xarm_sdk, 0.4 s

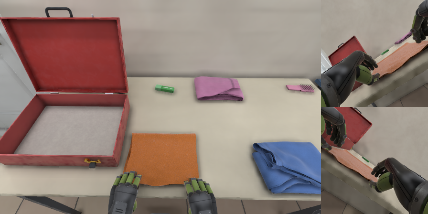R 246 -95 34, 71 10 -69, 68 10 72, 19, tips 15 30 124, 21 64 125, 4 63 125, -13 64 122, -27 66 109. L 264 80 42, 71 -13 -69, -68 11 -72, 17, tips 15 -31 124, 21 -63 125, 4 -63 125, -13 -63 122, -28 -65 109. Base. Head 0 48. Camera 98 0 612, 67 0 -74, 0 -100 0
right.set_servo_cartesian([246.1, -94.5, 34.2, 133.8, 0.2, 98.3])
right.set_gripper_position(165)
right.move_thumb(14.8, 29.9, 124.0)
right.move_index(20.8, 63.6, 125.1)
right.move_middle(3.9, 63.4, 125.4)
right.move_ring(-12.8, 64.1, 121.8)
right.move_little(-27.4, 65.7, 109.0)
left.set_servo_cartesian([263.7, 80.3, 42.4, -133.9, -0.6, -99.9])
left.set_gripper_position(154)
left.move_thumb(15.3, -30.7, 124.0)
left.move_index(21.0, -63.0, 125.2)
left.move_middle(3.8, -63.3, 125.0)
left.move_ring(-12.6, -63.4, 121.9)
left.move_little(-28.0, -65.3, 108.8)
base.move(0.0, 0.0, 0.0)
head.move(0.1, 47.9)

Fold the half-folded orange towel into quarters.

right.set_servo_cartesian([230.9, -92.5, 35.8, 133.8, 0.2, 98.3])
right.set_gripper_position(166)
right.move_thumb(14.8, 30.0, 124.0)
right.move_index(20.8, 64.0, 125.1)
right.move_middle(3.9, 64.2, 125.5)
right.move_ring(-12.8, 64.3, 121.9)
right.move_little(-27.2, 65.5, 108.8)
left.set_servo_cartesian([244.4, 77.7, 43.4, -133.9, -0.7, -99.9])
left.set_gripper_position(158)
left.move_thumb(15.4, -30.4, 124.0)
left.move_index(21.0, -63.2, 125.1)
left.move_ring(-12.6, -64.0, 121.9)
left.move_little(-27.9, -65.6, 108.7)
